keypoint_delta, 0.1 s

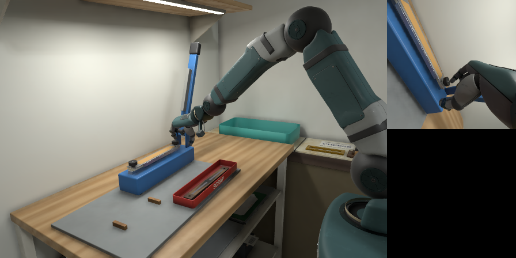R -53 316 1018, -4 87 49, -88 -26 39, 32, tips 15 14 124, 15 79 125, 6 44 74. Base. Camera 435, -1 26 97, 100 4 0

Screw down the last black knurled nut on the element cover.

R490504494503486523507493510t500500500i500500500m500500500 B500500500
